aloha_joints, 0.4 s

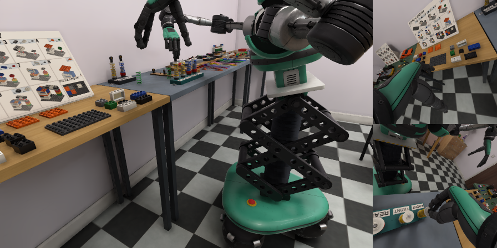R joints 109 30 -84 77 129 -91 -76, 516 -51 938, 0 0 -100, -59 81 0, 6, tips 15 34 125, 25 54 127, 6 55 126, -10 41 66, -21 39 59. L joints 120 114 -68 130 92 -89 27, 361 431 1021, -1 -1 -100, -98 -19 1, 96, tips 15 12 123, 21 -106 124, 4 -106 125, -13 -107 122, -28 -104 102. Torso joints 148. Base. Camera 139 951 1042, 29 -87 -41, -95 -30 -3
[2.090, 1.986, -1.187, 2.271, 1.608, -1.551, 0.475, 1.00, 0.015, 0.012, 0.123, 0.021, -0.106, 0.124, 0.004, -0.106, 0.125, -0.013, -0.107, 0.122, -0.028, -0.104, 0.102, 1.911, 0.532, -1.466, 1.345, 2.245, -1.583, -1.321, 0.06, 0.015, 0.034, 0.125, 0.025, 0.054, 0.127, 0.006, 0.055, 0.126, -0.010, 0.041, 0.066, -0.021, 0.039, 0.059, 0.148, 0.000, 0.000, 0.000]

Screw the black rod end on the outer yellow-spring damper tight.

[2.091, 1.986, -1.185, 2.270, 1.610, -1.553, 0.474, 1.00, 0.015, 0.012, 0.123, 0.021, -0.106, 0.124, 0.004, -0.106, 0.125, -0.013, -0.107, 0.122, -0.028, -0.104, 0.102, 1.957, 0.722, -1.516, 1.630, 2.113, -1.234, -0.777, 0.00, 0.017, 0.051, 0.119, 0.022, 0.045, 0.123, 0.006, 0.049, 0.122, -0.010, 0.041, 0.063, -0.021, 0.039, 0.057, 0.147, 0.000, 0.000, 0.000]
